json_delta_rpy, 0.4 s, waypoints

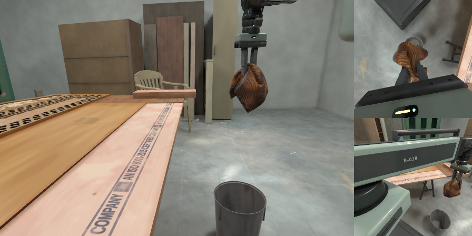R 524 -281 841, 0 -1 -100, 50 86 -1, 23. Camera 98 457 881, 74 -62 -27, -65 -76 -2

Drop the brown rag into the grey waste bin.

{"arm": {"position": {"x": 0.1, "y": -0.1, "z": -96.3}, "rotation": {"roll": 0.1, "pitch": 0.0, "yaw": -0.5}, "grip": 0.13}}
